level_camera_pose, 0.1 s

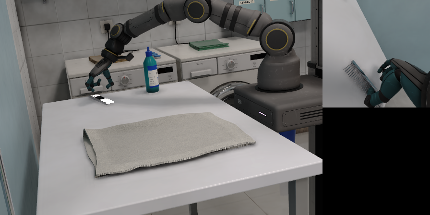R -256 335 1459, -7 99 13, -86 1 -51, 30, tips 13 10 91, 13 68 92, 5 36 62. Camera 374, -3 28 96, 99 10 0
R436584615493599513414501449030t500500500i500500500m500500500

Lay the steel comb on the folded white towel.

R435589618493599514414501449030t500499500m501500500
